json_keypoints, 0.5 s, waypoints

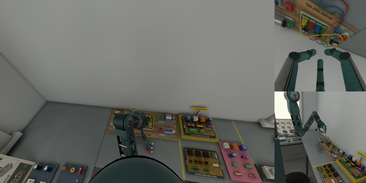R 451 -6 227, 58 6 -81, 14 98 17, 28, tips 0 -22 152, 19 11 153, -20 11 152. Base. Camera 109 -2 845, 67 -2 -74, -2 -100 0
{"arm": {"points": [381.8, -13.6, 324.3, 448.2, -29.9, 222.9, 454.7, 17.0, 231.0], "thumb": [0.0, -21.9, 152.4], "index": [19.4, 11.2, 152.9], "middle": [-19.6, 11.3, 152.5]}, "base": [0.0, 0.0, 0.000]}

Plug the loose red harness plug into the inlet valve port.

{"arm": {"points": [314.3, -26.7, 270.0, 353.5, -83.6, 169.1, 364.2, -37.9, 158.8], "thumb": [0.0, -22.4, 152.4], "index": [20.0, 11.3, 152.8], "middle": [-20.0, 11.4, 152.9]}}
